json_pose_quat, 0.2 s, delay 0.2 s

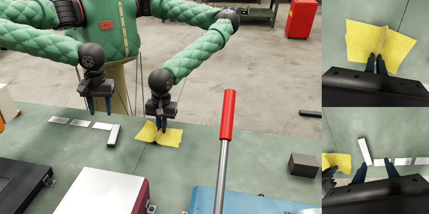R 695 -298 112, 1 0 -100, -57 -82 0, 50. L 795 -103 14, 0 0 -100, -73 -68 0, 8. Camera 1492 -519 636, -72 43 -54, 52 85 -2
{"right": {"position": [0.695, -0.298, 0.112], "rotation": [0.001, -0.955, 0.296, -0.002], "gripper": 0.050}, "left": {"position": [0.795, -0.103, 0.014], "rotation": [0.001, -0.917, 0.399, -0.002], "gripper": 0.008}}

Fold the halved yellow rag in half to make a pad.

{"left": {"position": [0.794, -0.103, 0.018], "rotation": [0.001, -0.916, 0.402, -0.002]}}
